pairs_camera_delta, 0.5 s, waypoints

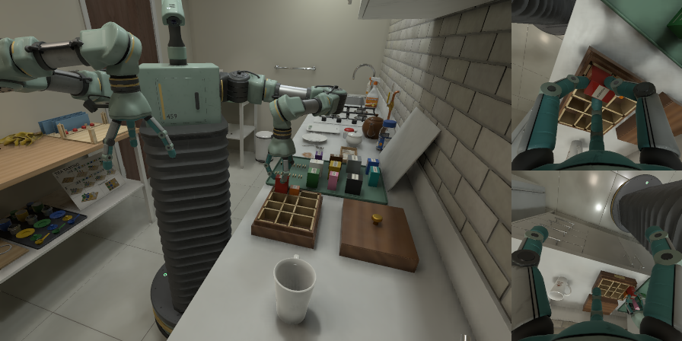R -292 -45 650, -1 90 44, 49 -38 79, 142, tips 0 -82 146, 71 41 146, -71 41 146. L 88 22 923, 1 90 44, 74 -30 60, 27, tips 0 21 146, 19 -11 146, -19 -11 146. Base. Camera 533, 1 -90 -44

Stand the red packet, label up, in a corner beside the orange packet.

R: grip=-1 thumb thumb_x=+0 thumb_y=+0 thumb_z=+0 index index_x=+0 index_y=+0 index_z=+0 middle middle_x=+0 middle_y=+0 middle_z=+0 | L: position x=+0 y=+14 z=+7 grip=-15 thumb thumb_x=+0 thumb_y=-11 thumb_z=-5 index index_x=-10 index_y=+7 index_z=-5 middle middle_x=+11 middle_y=+9 middle_z=-6 | base forward=+0 left=+0 turn_left=+0.0
